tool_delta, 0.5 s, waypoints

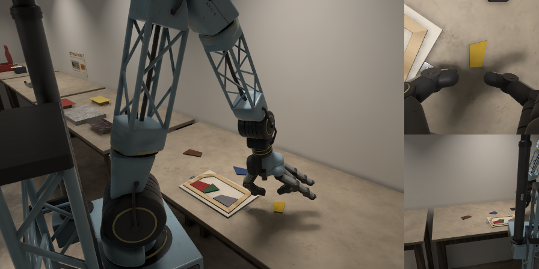R 214 568 794, 25 96 15, 94 -21 -27, 36, tips 0 -31 158, 30 123 159, 0 28 160, -30 124 157. Base. Camera 641, -1 40 92, 100 3 0

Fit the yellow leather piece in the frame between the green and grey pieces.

R499510502497501508501t500500500i500502498m500501500r500501500 B500500500
